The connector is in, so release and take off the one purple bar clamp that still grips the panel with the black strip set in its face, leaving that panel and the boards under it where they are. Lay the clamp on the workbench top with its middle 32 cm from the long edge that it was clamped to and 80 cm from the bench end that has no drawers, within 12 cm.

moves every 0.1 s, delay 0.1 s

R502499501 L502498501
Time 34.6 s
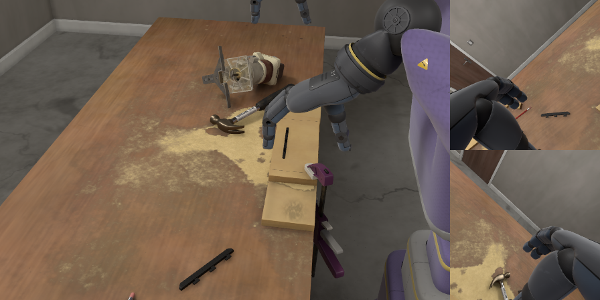C535 R525591495499600500402499519083t517489604i526592607m507592607e580557560 L524598392500600500598500482083t517511604i526408607m507408607e585596338

R502496501 L502495501
R502488501e501492499 L502488501e498493502
R502479501e503484498 L502480501e500485503
R503473500500500501500e504478498 L503474500500500501500e499480503
R502474500e503480497 L502474501e496483505
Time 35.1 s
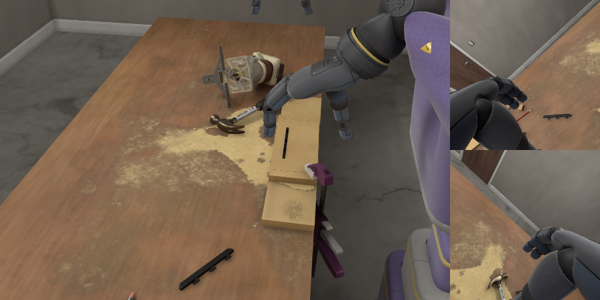C535 R525586495500600500402499519083t517489604i526592607m507592607e581553559 L524594392500600500598500482083t517511604i526408607m507408607e585593339

R501476501e503480497 L501475501e495483506
R500478502e503481498 L500477501e497482504
R501483501e502484498 L501482501e499484503
R501491501e500489499 L501490501e502488501
hold
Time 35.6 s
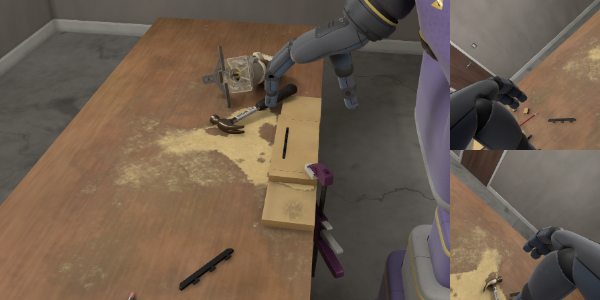C535 R525574495499600501402499519083t517489604i526592607m507592607e583542558 L525582392500600500598500482083t517511604i526408607m507408607e584583340

hold
L501499501
L501498501500500500500
hold
R502498501 L503501503498502500500
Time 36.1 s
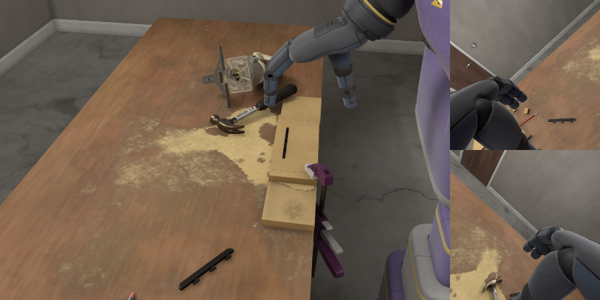C535 R525574495499600501402499519083t517489604i526592607m507592607e583541558 L524582392500600500598500482083t517511604i526408607m507408607e585582340

L503506506495505499500
L504513509492509498500
L506518511490512498500
L508521512488513498500
L508523511487514498500
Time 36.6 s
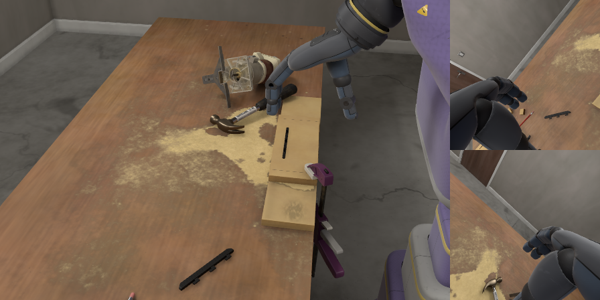C535 R525574495499600501402499519083t517489604i526592607m507592607e583541558 L526588395502599487594494468083t517511604i526408607m507408607e583583341

L509523511488514498500
L510524510488514498500
L511524510487513498500
L512525509487513498500
L513526509487513497500
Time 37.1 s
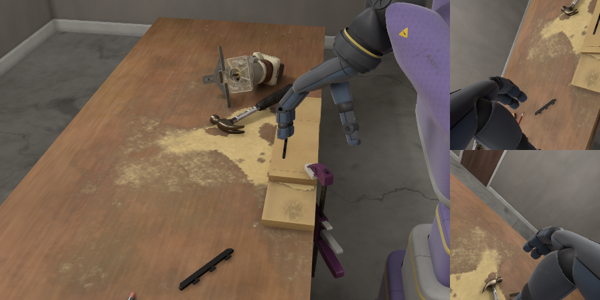C535 R525574495499600501402499519083t517489604i526592607m507592607e583541558 L530602400500593464583480448083t517511604i526408607m507408607e581587344

L515527509487513497500
L517528509488513497500
L519529509488513497500
L521530510487513496500
L522530511487514496500
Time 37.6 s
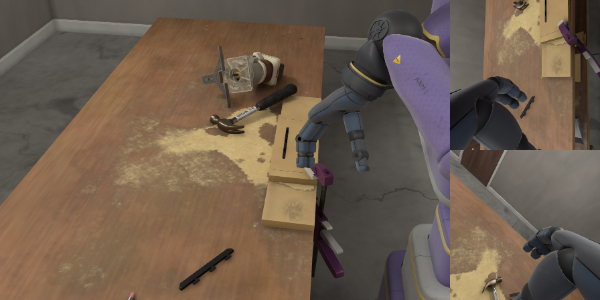C535 R525574495499600501402499519083t517489604i526592607m507592607e583541558 L539618404493582444567462436083t517511604i526408607m507408607e580592347

L522531512488514497500
L523531513488513497500
L524531514488513497500
L524531514489514497500
L523531515489514497500
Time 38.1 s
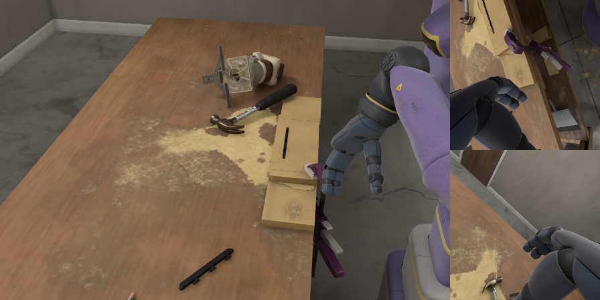C535 R525574495499600501402499519083t517489604i526592607m507592607e583541558 L550635410482568429547443433083t517511604i526408607m507408607e578601353

L522531516489514497500
L521530517489515498500
L519528517489515499500
L517527517489515499500
L516526517489515499500
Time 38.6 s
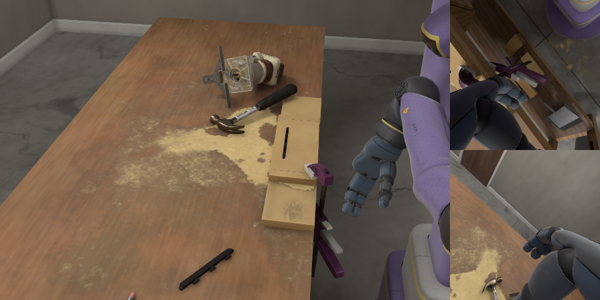C535 R525574495499600501402499519083t517489604i526592607m507592607e583541558 L560651418464554424526427436083t517511604i526408607m507408607e577613364

L514525516489515500500
L512524516490515500500
L510523516490515501500
L508522515490515501500
L507521515489515501500
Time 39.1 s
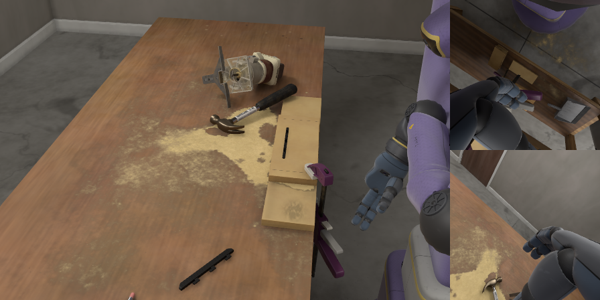C535 R525574496499600501402499519083t517489604i526592607m507592607e583541558 L566665427442538428510415448083t517511604i526408607m507408607e576621376

L505520514489515501500
L503519513489515502500
L502518513490515502500
L501517512490515502500
L499516511489515503500
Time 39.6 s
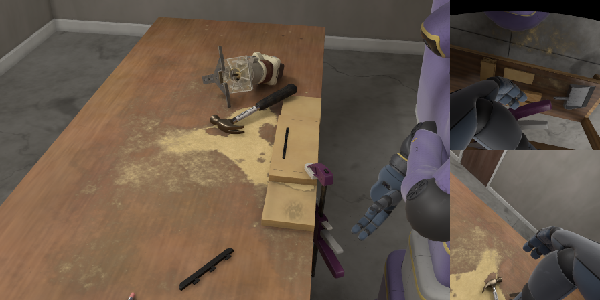C535 R525574496499600501402499519083t517489604i526592607m507592607e583541558 L567675434423523441500406465083t517511604i526408607m507408607e575625387

L497516511489514503500
L496515511488514503500
L495514510488514504500
L495514509489514504500
L496512507490512503500
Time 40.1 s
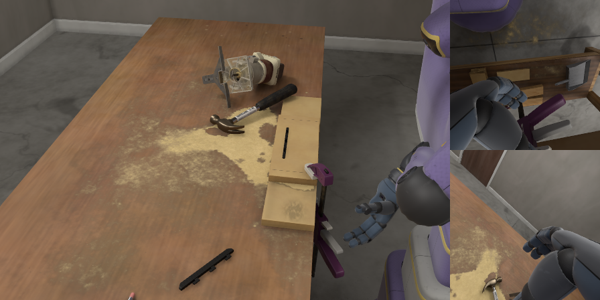C535 R525574496499600501402499519083t517489604i526592607m507592607e583541558 L564684440408506460500401486083t517511604i526408607m507408607e575627397

L496508505492508502500
L498504503496505501500
hold
L501499500
hold
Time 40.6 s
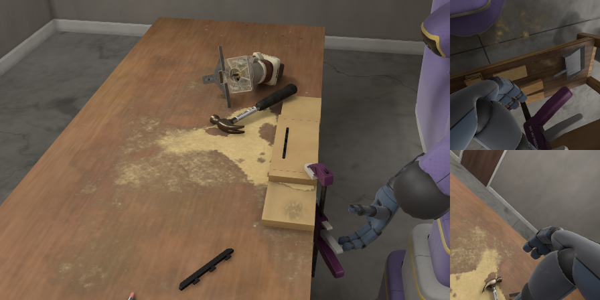C535 R525574496499600501402499519083t517489604i526592607m507592607e583541558 L562687443404500471501400496083t517511604i526408607m507408607e575627402

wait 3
L501498499
hold
hold
L495501496
L488504492
L484504490499500501500e493493494
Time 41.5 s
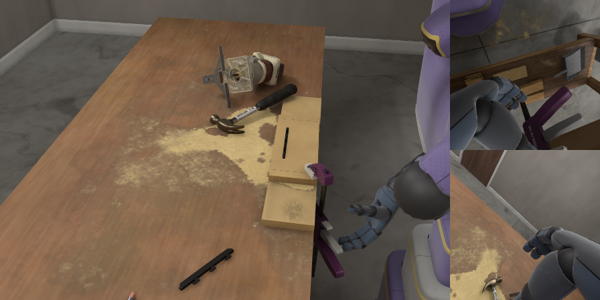C535 R525574496499600501402499519083t517489604i526592607m507592607e583541558 L561687442404500470501400496083t517511604i526408607m507408607e575627401

L483503490e492492495
L483501492500500500500
L485500494
L489499496
L492499497
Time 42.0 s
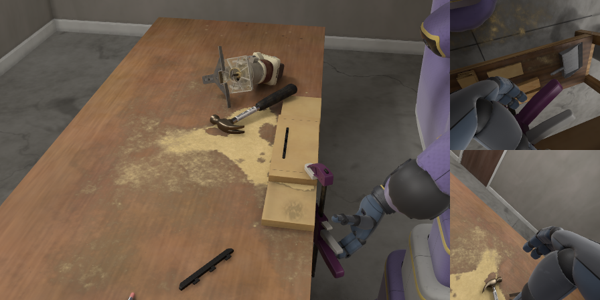C535 R525574496499600501402499519083t517489604i526592607m507592607e583541558 L552689437404500470501400496083t517511604i526408607m507408607e572624398

hold
L499499500
hold
hold
Lt500495501i500506500m500506500
Lt500489501i500512500m500512500
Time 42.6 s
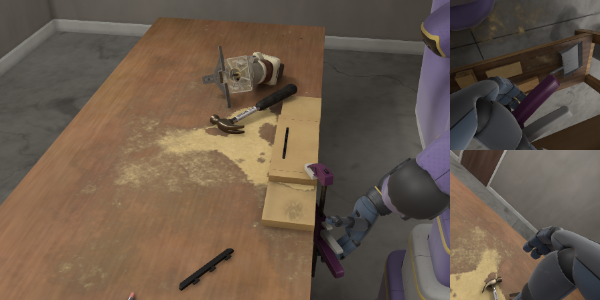C535 R525574496499600501402499519083t517489604i526592607m507592607e583541558 L550689437405500470501400496083t517511604i526408607m507408607e571623397

Li500512500m500512500
Lt500487500i500512500m500512500
Lt500495501i500502500m500501500
Lt500485502i500509501m500504501
Lt500476501i500517500m500508501
